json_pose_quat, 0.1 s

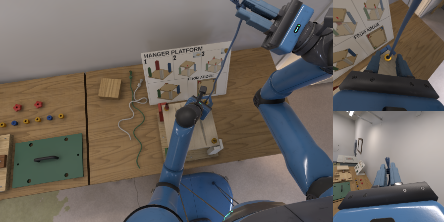R 500 -46 1582, 55 82 17, 70 -56 43, 14. L 498 -45 1057, 46 -52 -72, -74 -67 1, 44. Base. Camera 175 172 1940, 33 -5 -94, -16 -99 -1
{"right": {"position": [0.500, -0.046, 1.582], "rotation": [0.199, -0.484, -0.423, -0.740], "gripper": 0.014}, "left": {"position": [0.498, -0.045, 1.057], "rotation": [0.155, 0.848, -0.376, 0.341], "gripper": 0.044}, "base": [0.000, 0.000, 0.000]}

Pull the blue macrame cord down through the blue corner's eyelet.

{"right": {"gripper": 0.011}, "left": {"position": [0.500, -0.048, 1.070], "rotation": [0.183, 0.813, -0.368, 0.413]}}
